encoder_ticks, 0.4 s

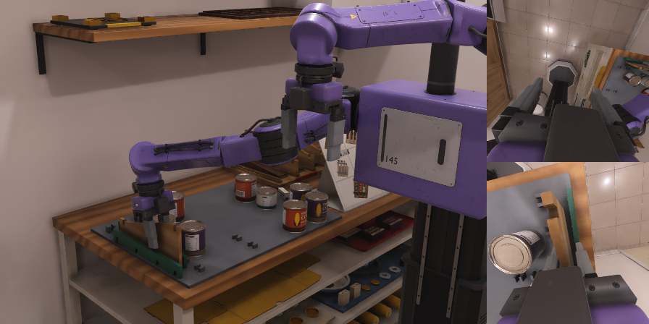R joints 86 -11 -78 78 130 -107 -124, 510 -467 945, 0 21 -98, 100 0 0, 31. L joints 152 -8 38 68 21 -103 70, 489 -17 1288, 0 0 -100, 0 -100 0, 94. Torso joints 840. Base. Camera 1297 630 1599, -67 -68 -31, -72 70 1
3021,1927,1160,2930,3526,835,634,31,3782,1956,2481,2824,2289,879,2850,94,840,0,0,2048

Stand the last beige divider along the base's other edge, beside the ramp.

3023,1927,1160,2935,3529,836,628,0,3781,1956,2481,2824,2289,879,2850,94,840,0,0,2048
